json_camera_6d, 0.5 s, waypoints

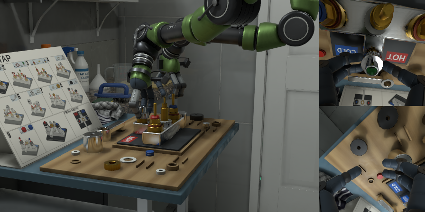R 31 -28 1524, 0 98 20, 60 16 -78, 38, tips 0 -28 130, 12 27 131, -12 27 130. L -51 32 1312, 1 98 22, -32 21 -92, 32, tips 0 26 128, 12 -23 130, -12 -23 130. Base. Camera 379, 0 -98 -21
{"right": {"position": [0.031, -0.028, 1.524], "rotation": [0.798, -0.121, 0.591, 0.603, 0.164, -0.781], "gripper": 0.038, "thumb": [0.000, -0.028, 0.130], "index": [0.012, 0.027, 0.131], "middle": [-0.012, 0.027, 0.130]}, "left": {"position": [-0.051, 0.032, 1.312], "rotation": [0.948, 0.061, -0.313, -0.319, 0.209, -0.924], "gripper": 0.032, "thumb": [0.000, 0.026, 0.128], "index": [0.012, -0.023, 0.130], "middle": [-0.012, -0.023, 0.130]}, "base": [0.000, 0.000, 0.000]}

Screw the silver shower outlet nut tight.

{"right": {"position": [0.031, -0.028, 1.524], "rotation": [0.798, -0.121, 0.591, 0.603, 0.164, -0.781], "gripper": 0.038, "thumb": [0.000, -0.029, 0.129], "index": [0.012, 0.027, 0.130], "middle": [-0.012, 0.026, 0.130]}, "left": {"position": [-0.052, 0.031, 1.310], "rotation": [0.175, 0.202, -0.964, -0.985, 0.037, -0.171], "gripper": 0.017, "thumb": [0.000, 0.023, 0.127], "index": [0.012, -0.020, 0.129], "middle": [-0.012, -0.020, 0.129]}, "base": [0.000, 0.000, 0.000]}
